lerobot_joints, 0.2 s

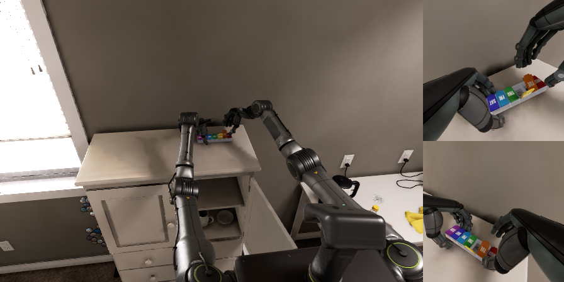R joints 89 6 27 33 -64 14, 938 44 1377, 3 42 -91, 98 18 11, 59, tips 18 17 148, 25 94 149, 4 94 149, -15 94 144, -33 96 130. L joints 73 18 51 28 -78 15, 935 163 1330, 7 -30 -95, -100 4 -8, 58, tips 18 -18 148, 25 -94 149, 5 -94 149, -15 -95 145, -33 -97 130. Torso joints 934. Camera -192 285 2140, 80 -11 -59, -13 -99 1
{"right_j1.pos": 88.8, "right_j2.pos": 6.1, "right_j3.pos": 26.7, "right_j4.pos": 32.8, "right_j5.pos": -63.8, "right_j6.pos": 14.0, "right_grip.pos": 51, "right_thumb_x.pos": 18.1, "right_thumb_y.pos": 17.4, "right_thumb_z.pos": 147.9, "right_index_x.pos": 25.1, "right_index_y.pos": 93.7, "right_index_z.pos": 149.0, "right_middle_x.pos": 4.4, "right_middle_y.pos": 93.9, "right_middle_z.pos": 148.9, "right_ring_x.pos": -15.3, "right_ring_y.pos": 93.9, "right_ring_z.pos": 144.3, "right_little_x.pos": -33.1, "right_little_y.pos": 96.3, "right_little_z.pos": 130.3, "left_j1.pos": 73.2, "left_j2.pos": 17.6, "left_j3.pos": 50.6, "left_j4.pos": 28.4, "left_j5.pos": -77.7, "left_j6.pos": 15.3, "left_grip.pos": 51, "left_thumb_x.pos": 18.1, "left_thumb_y.pos": -17.9, "left_thumb_z.pos": 148.0, "left_index_x.pos": 24.9, "left_index_y.pos": -94.0, "left_index_z.pos": 149.1, "left_middle_x.pos": 5.0, "left_middle_y.pos": -93.9, "left_middle_z.pos": 148.9, "left_ring_x.pos": -14.8, "left_ring_y.pos": -94.6, "left_ring_z.pos": 144.7, "left_little_x.pos": -32.5, "left_little_y.pos": -96.8, "left_little_z.pos": 130.1, "t1.pos": 933.5}

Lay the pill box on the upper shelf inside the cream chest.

{"right_j1.pos": 84.3, "right_j2.pos": 5.4, "right_j3.pos": 38.6, "right_j4.pos": 29.2, "right_j5.pos": -68.7, "right_j6.pos": 15.5, "right_grip.pos": 42, "right_thumb_x.pos": 18.1, "right_thumb_y.pos": 23.6, "right_thumb_z.pos": 147.9, "right_index_x.pos": 25.1, "right_index_y.pos": 88.7, "right_index_z.pos": 149.0, "right_middle_x.pos": 4.4, "right_middle_y.pos": 88.9, "right_middle_z.pos": 148.8, "right_ring_x.pos": -15.3, "right_ring_y.pos": 88.9, "right_ring_z.pos": 144.3, "right_little_x.pos": -33.1, "right_little_y.pos": 92.3, "right_little_z.pos": 130.3, "left_j1.pos": 72.9, "left_j2.pos": 17.7, "left_j3.pos": 50.9, "left_j4.pos": 28.5, "left_j5.pos": -77.7, "left_j6.pos": 15.2, "left_grip.pos": 43, "left_thumb_x.pos": 18.1, "left_thumb_y.pos": -22.9, "left_thumb_z.pos": 148.0, "left_index_x.pos": 24.9, "left_index_y.pos": -89.0, "left_index_z.pos": 149.1, "left_middle_x.pos": 4.9, "left_middle_y.pos": -88.9, "left_middle_z.pos": 148.9, "left_ring_x.pos": -14.8, "left_ring_y.pos": -89.6, "left_ring_z.pos": 144.7, "left_little_x.pos": -32.5, "left_little_y.pos": -92.8, "left_little_z.pos": 130.1, "t1.pos": 933.5}
